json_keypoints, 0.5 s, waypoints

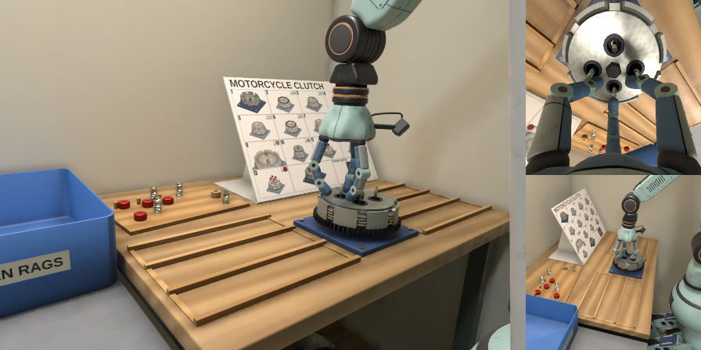R 300 45 77, 0 0 -100, -40 92 0, 36, tips 0 -25 147, 24 14 146, -21 12 147. Base. Camera -197 486 258, 85 -47 -24, -48 -88 4
{"arm": {"points": [300.2, 45.4, 197.3, 311.5, 19.8, 77.3, 288.9, 71.0, 77.2], "thumb": [0.0, -25.0, 146.6], "index": [24.2, 14.4, 145.9], "middle": [-21.5, 12.2, 146.6]}, "base": [0.0, 0.0, 0.000]}

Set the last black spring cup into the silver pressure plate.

{"arm": {"points": [328.2, 63.8, 207.3, 334.5, 42.5, 87.1, 319.3, 86.3, 87.4], "thumb": [0.0, -21.0, 146.6], "index": [19.0, 10.8, 146.6], "middle": [-17.5, 10.3, 146.6]}, "base": [-0.1, 0.0, 0.000]}
